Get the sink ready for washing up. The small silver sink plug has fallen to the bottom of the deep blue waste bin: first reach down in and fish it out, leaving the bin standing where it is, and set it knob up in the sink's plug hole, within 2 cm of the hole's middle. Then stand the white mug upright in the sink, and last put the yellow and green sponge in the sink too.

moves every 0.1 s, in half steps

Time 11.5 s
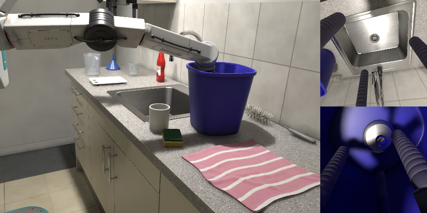C518 R557600510514599503596485522080e455515478 L457520584500600500452500588116e358447585

R488522500
R492520499
R494514499
R494506499
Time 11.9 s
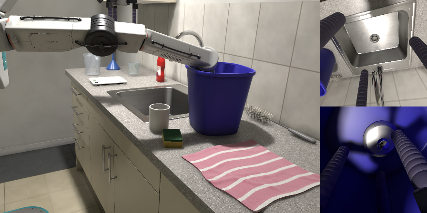C518 R556604510513599503597487522080e455519479 L457520584500600500452500588116e358447585

R492500499
hold
R494496499500500500460
R494496499500500500460
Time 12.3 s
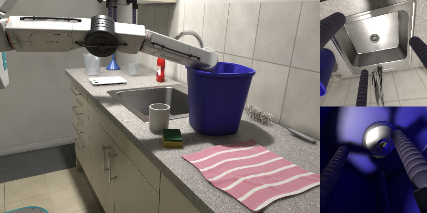C518 R556605510513599503597487522080e455520480 L457520584500600500452500588116e358447585

R492496499500500498460
R492496499500500498460
R492496499500500500462
hold
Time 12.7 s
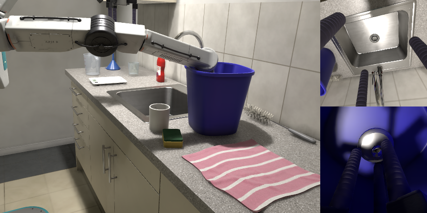C518 R556605510513599503597486522033e455519479 L457520584500600500452500588116e358447585

hold
hold
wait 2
R494480501500500500490
R496462501
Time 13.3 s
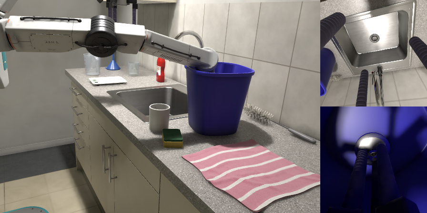C518 R556604510513599503597487522020e455519480 L457520584500600500452500588116e358447585

R494436501e495474507
R490418500e494458503
R490400498e492456503
R489394496500500500500
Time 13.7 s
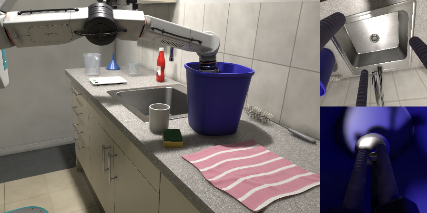C518 R557588510513599503597486522019e454508479 L457520584500600500452500588116e358447585

R492388499
R494390499500500498500
R494390501501500494500
R496390501502500490500
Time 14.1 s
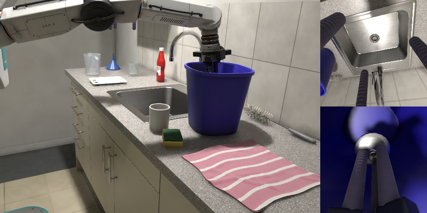C518 R557564510516599504596484522019e452497478 L457520584500600500452500588116e358447585

R498388500502500488500
R496390503502500488500
R483400519502498490500
R463416536501494494500e473446508
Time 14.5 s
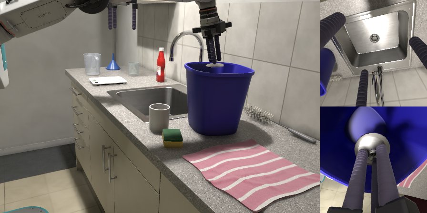C518 R557540512525597506594475522019e447484475 L457520584500600500452500588116e358447585

R440448558498490500500
R424480572497488505500
R419500577497486509500
R418504575499486508500
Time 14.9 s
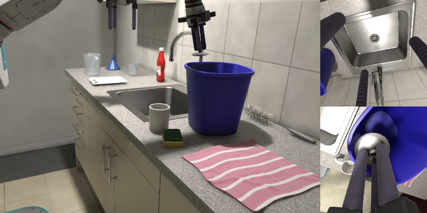C518 R542534527522597507592477531019e440472476 L457520584500600500452500588116e358447585

R418506575499488508500
R419508577497486509500e482484531
R421518577497486509500e488494540
R427530576497486509500e494504537
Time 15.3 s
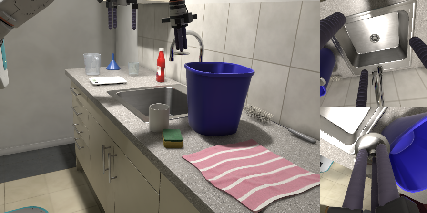C518 R525537543516599507590483541019e436466480 L457520584500600500452500588116e358447585

R440550572499484504500e503512530
R455568565502482498500e508516523
R472584555503482493500e513526518
R485590545505482491500e519532517
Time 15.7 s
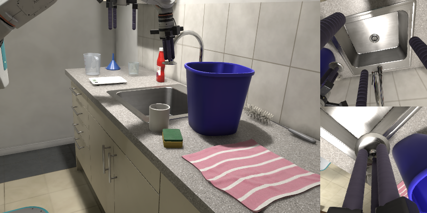C518 R516552558515599508584483552019e436469485 L457520584500600500452500588116e358448585

R492596540505482491500
R494596539505484491500
R494596543503484491500
R495592549503484491500
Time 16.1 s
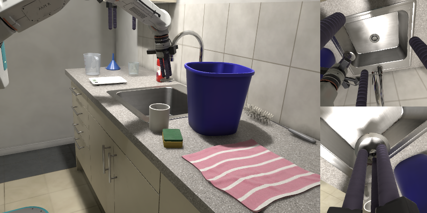C518 R514574567519597512575477562019e441477489 L457520584500600500452500588116e358447585

R493588558505490493500e515558546
R490582564507496495500e510560553
R488574569507498495500
R488566569507500495500
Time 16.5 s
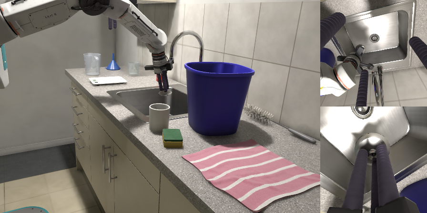C518 R513593581521596517571473565019e443489500 L457520584500600500452500588116e358447585

R491552558
R492536542506500497500
R495516521504500497500
hold
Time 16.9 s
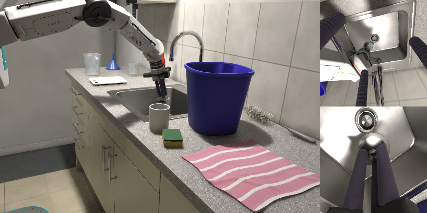C518 R511602591523595519571470564019e443497506 L457520584500600500452500588116e358447585

hold
hold
hold
R498498500
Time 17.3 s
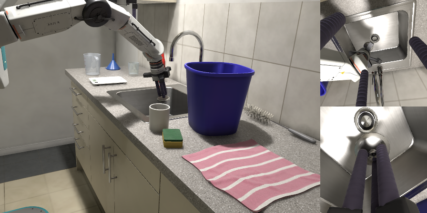C518 R511602590523595520571470564019e443497506 L457520584500600500452500588116e358447585

R498500500 L496502501
R498510500e499522508 L496510501e509520503
R498524498e499536506 L498524498e509536503
R496536499e501548504 L498536498e510546502
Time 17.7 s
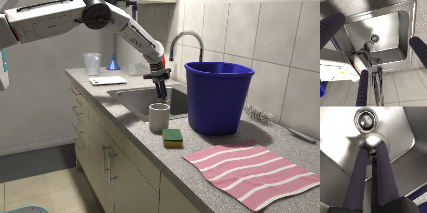C518 R511605591523595520571470564019e443501507 L457523584500600500452500588116e358450585

R498544498e501554506 L498546500e509548503
R498548500e501556506 L496548501e509548503
R496542501e503554504 L496542501e509548503
R496538499e503552504 L498540498e509548503
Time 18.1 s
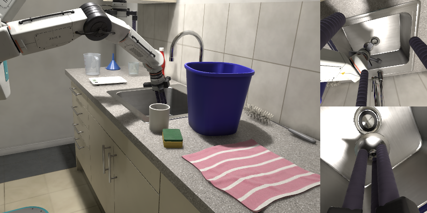C518 R512615591523595520571470564019e443510507 L457534584500600500452500588116e358459585

R496538499e501550504 L498540498e509548503
R498538498e501550504 L496538499e509546503
R498534498e501548504 L496534501e509546503
R498534500e501550504 L498536500e509546503
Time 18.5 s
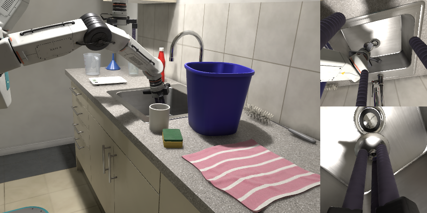C518 R511624590523595520571470564019e443519507 L457543584500600500452500588116e358468585

R498534500e501548504 L498536500e509546503
R498534498e501548504 L496534499e508546501
R496536499e500550502 L496538499e508548501
R496536499e500550502 L498536498e509548503
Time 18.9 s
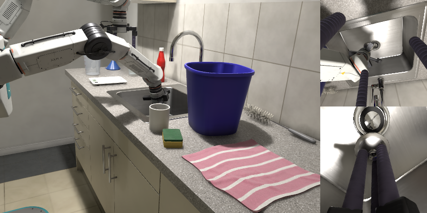C518 R511633591523595520571470564019e443528507 L457551584500600500452500588116e358477585

R498526498e500542502 L498526500e509546503
R498510500e500528502 L498512500e509530503
Le509514503
R498496498
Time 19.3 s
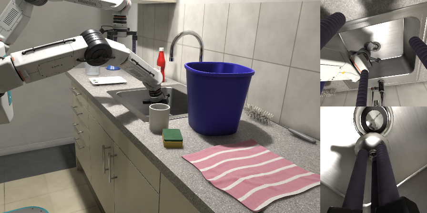C518 R511636591523595520571470564019e443532507 L457555584500600500452500588116e358482585

hold
hold
R499500504
R508506523
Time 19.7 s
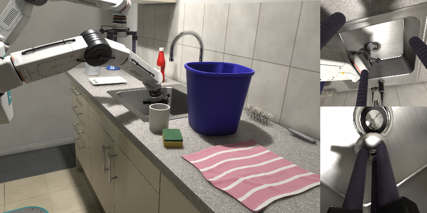C518 R512637591523595520571470564019e443533507 L457555584500600500452500588116e358482585

R515512544502500500500
R517518548
R516518542
R514518536
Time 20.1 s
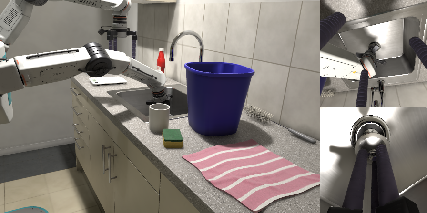C518 R516641600522595520571470564019e441547516 L457555584500600500452500588116e358483585

R505522521 L496498499
R499526506
R498520500
R498514498502500500524
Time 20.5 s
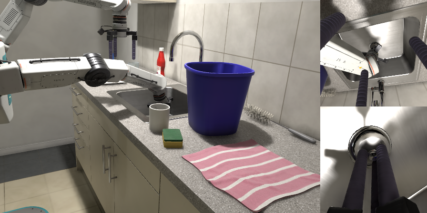C518 R517646604523595520571469564019e438557521 L457555584500600500452500588116e358482585

hold
hold
hold
R497498496
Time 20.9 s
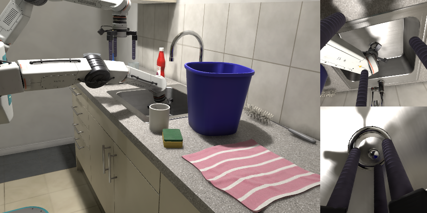C518 R517647604523595521571469563043e438557520 L457555584500600500452500588116e358482585

hold
hold
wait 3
R497498494
hold
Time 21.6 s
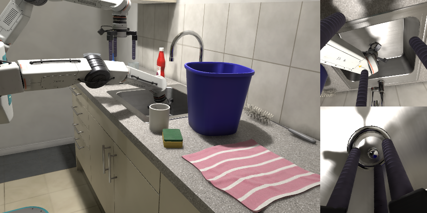C518 R517647604523595521571469563043e439558520 L457555584500600500452500588116e358482585

hold
hold
R490468489
R485440478498500500517
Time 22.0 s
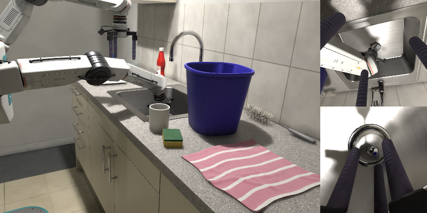C518 R517643602523595521571469563043e440554519 L457555584500600500452500588116e358482585

R479422457495500505500
R474420437490498512534e507422465
R475418427486498514500
R474420423486498516527
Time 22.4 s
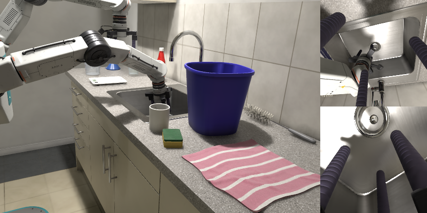C518 R512626589516598514572479566083e442533509 L457555584500600500452500588116e358482585

R474422423486498516500
R474420423484498517523
R474422421484498517500
R475424417486498516500e492456471
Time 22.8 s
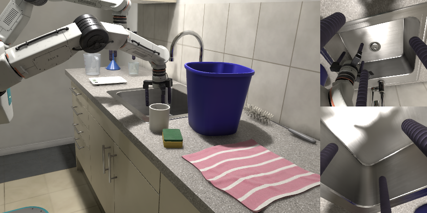C518 R507609572505600505572493569116e441519499 L457555584500600500452500588116e358483585

R477428414488498512500
R479430416493498507500
R481432414
R483434412498498502500
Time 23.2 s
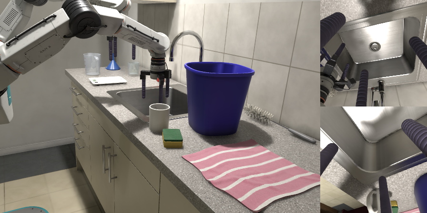C518 R503595554501600502572498570116e438506485 L457555584500600500452500588116e358483585

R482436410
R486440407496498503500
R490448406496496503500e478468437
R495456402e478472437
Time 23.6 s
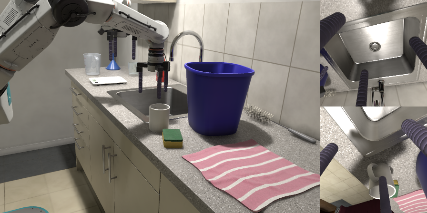C518 R501583534501600501570499572116e433496468 L457555584500600500452500588116e358483585

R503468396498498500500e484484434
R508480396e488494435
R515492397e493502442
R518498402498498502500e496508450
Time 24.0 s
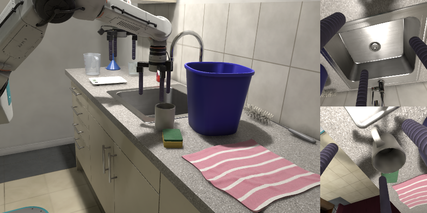C518 R504580511501600501569499572116e428493451 L457555584500600500452500588116e358483585

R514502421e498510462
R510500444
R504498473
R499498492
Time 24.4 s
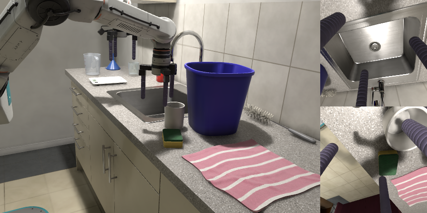C518 R506580501500600501569500573116e428494444 L457555584500600500452500588116e358483585

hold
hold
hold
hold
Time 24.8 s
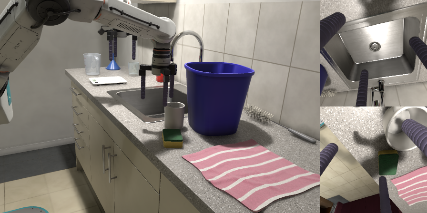C518 R506580501500600500569500573116e427494444 L457555584500600500452500588116e358483585

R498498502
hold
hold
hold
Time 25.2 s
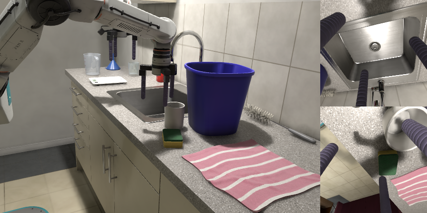C518 R506580501500600500569500573116e428494444 L457555584500600500452500588116e358483585

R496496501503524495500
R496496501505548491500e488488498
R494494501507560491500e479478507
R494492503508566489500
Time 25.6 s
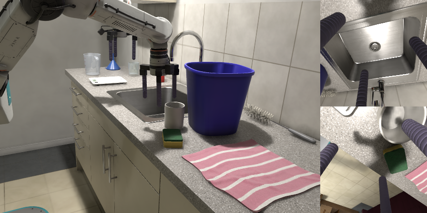C518 R506580501506600503590493543116e424491444 L457555584500600500452500588116e358483585

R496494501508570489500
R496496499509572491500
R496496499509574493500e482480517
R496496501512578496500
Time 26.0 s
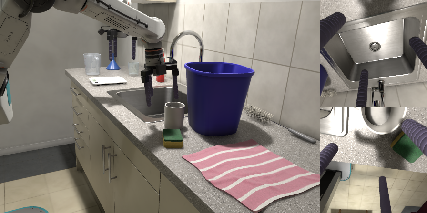C518 R506580501515599504598486488116e419487444 L457555584500600500452500588116e358483585

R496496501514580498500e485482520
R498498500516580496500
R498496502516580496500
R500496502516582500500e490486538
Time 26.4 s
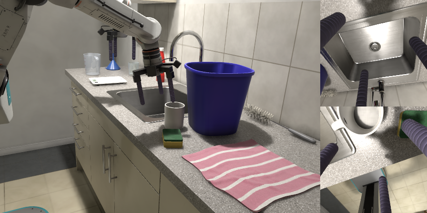C518 R506579501520598505572489431116e415482448 L457555584500600500452500588116e358483585

R503498504517584504500
R505498505515586506500
R507498505515588506500e502494550
R507498505517588506500
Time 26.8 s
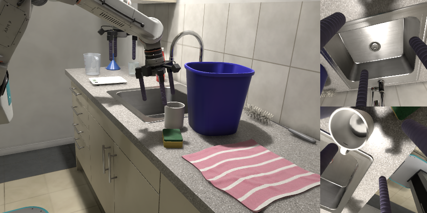C518 R508580502519598504514502401116e413480458 L457555584500600500452500588116e358483585

R507498507517588506500e502498550
R509498507517588506500e504502556
R513498508515586504500
R516500510515586506500
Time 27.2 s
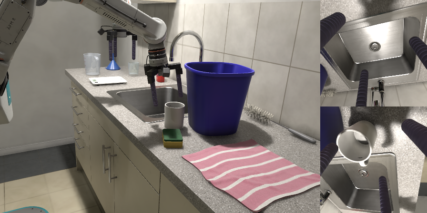C518 R511580503517598504449513415116e413479469 L457555584500600500452500588116e358483585

R518500511515588506500
R520502513515586506500e518518562
R524502514513584506500e523524555
R524502514511570504500e530526526
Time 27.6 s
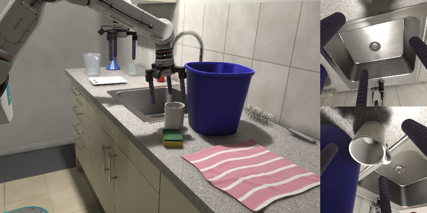C518 R516581506515599504407516465116e416483480 L457555584500600500452500588116e358483585

R520502513509554503500e531524501
R511500506504532501500e523516494
R500498502502512500500
hold
